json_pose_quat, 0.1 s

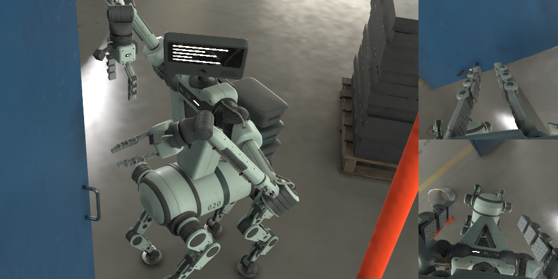R 404 49 1103, 0 0 -100, 0 -100 0, 116. L 537 307 1082, 65 -55 -53, 10 -63 77, 27. Camera 1048 1328 2015, -49 -63 -61, -82 56 8
{"right": {"position": [0.404, 0.049, 1.103], "rotation": [0.001, -1.000, 0.000, 0.000], "gripper": 0.116}, "left": {"position": [0.537, 0.307, 1.082], "rotation": [0.386, 0.853, 0.192, 0.295], "gripper": 0.027}}

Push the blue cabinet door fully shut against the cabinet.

{"left": {"position": [0.513, 0.329, 1.092], "rotation": [0.387, 0.853, 0.190, 0.295], "gripper": 0.060}}
